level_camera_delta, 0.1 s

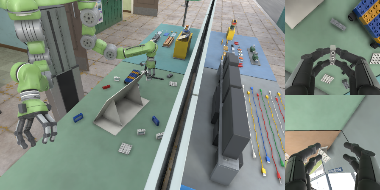R -342 523 390, 28 67 -69, 94 -34 5, 60, tips 18 -38 146, 18 38 147, -18 38 147, -18 -38 147. L 92 768 1256, 1 100 0, -38 1 93, 9, tips 19 13 144, 18 -12 144, -18 -13 144, -18 12 144. Base. Camera 880, 3 61 79, 100 -5 0

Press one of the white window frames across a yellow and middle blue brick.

R500500500500500500499t500500500i500500500m500500500r500500500 L458497542500473501491t500473484i500538473m500539473r500461473 B500500500
